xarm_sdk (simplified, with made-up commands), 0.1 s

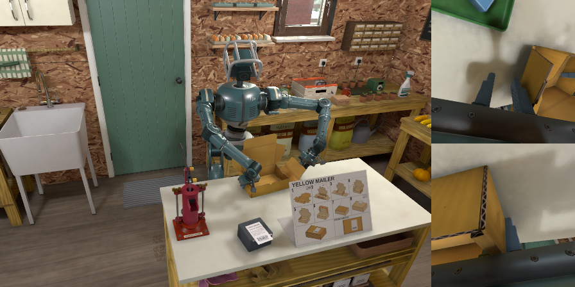R 442 -39 19, -46 -6 -89, 20 -98 -4, 9. L 398 301 56, 10 -51 -85, 17 -84 52, 30. Base. Camera 1770 -471 1090, -85 16 -50, 17 98 3
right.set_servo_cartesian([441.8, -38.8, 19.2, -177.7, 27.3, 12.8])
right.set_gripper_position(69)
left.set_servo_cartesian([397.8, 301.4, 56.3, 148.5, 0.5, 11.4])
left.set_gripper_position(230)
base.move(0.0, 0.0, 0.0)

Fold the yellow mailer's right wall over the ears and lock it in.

right.set_servo_cartesian([439.7, -39.2, 13.2, -179.4, 29.2, 12.4])
right.set_gripper_position(0)
left.set_servo_cartesian([403.2, 276.3, 67.9, 145.9, 1.5, 10.3])
left.set_gripper_position(326)
